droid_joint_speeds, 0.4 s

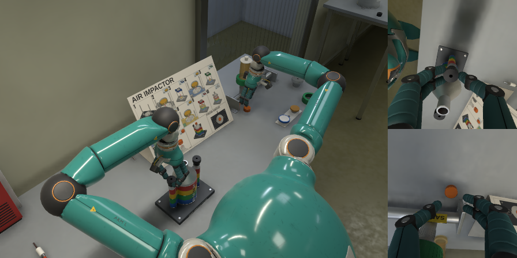R joints 130 113 -104 90 -75 81 83, 464 -552 62, 12 3 -99, -17 99 1, 40, tips 0 -29 145, 12 28 147, -12 28 147. L joints 140 57 -72 121 -58 92 108, 340 49 164, -1 0 -100, 98 19 -1, 22, tips 0 19 144, 12 -20 146, -12 -20 145. Torso joints 365. Base. Camera -139 473 957, 49 -54 -68, -74 -67 0

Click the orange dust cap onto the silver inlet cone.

[0.00, 0.00, 0.00, 0.00, 0.00, 0.00, 0.00, 0.68, 0.000, 0.000, 0.000, 0.000, 0.000, 0.000, 0.000, 0.000, 0.000, 0.20, 0.07, -0.24, 0.03, 0.07, -0.16, 1.58, 0.89, 0.000, -0.013, -0.006, 0.000, 0.013, -0.004, 0.000, 0.010, -0.002, 0.000, 0.000, 0.000, 0.000]
